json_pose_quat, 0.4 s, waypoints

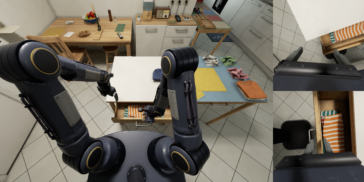R 299 -54 830, 8 34 -94, 100 0 9, 33. L 417 196 940, 0 0 -100, -42 -91 0, 110. Base. Head 0 56. Camera 47 2 1571, 55 0 -83, 0 -100 0
{"right": {"position": [0.299, -0.054, 0.830], "rotation": [0.092, -0.691, -0.701, -0.154], "gripper": 0.033}, "left": {"position": [0.417, 0.196, 0.940], "rotation": [0.001, 0.976, -0.216, -0.002], "gripper": 0.110}, "base": [0.000, 0.000, 0.000], "head": [-0.001, 0.979]}

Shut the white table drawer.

{"right": {"position": [0.295, -0.057, 0.832], "rotation": [0.091, -0.690, -0.701, -0.156]}, "left": {"position": [0.412, 0.193, 0.943], "rotation": [-0.001, 0.976, -0.216, 0.000]}, "base": [-0.040, -0.027, -0.004]}
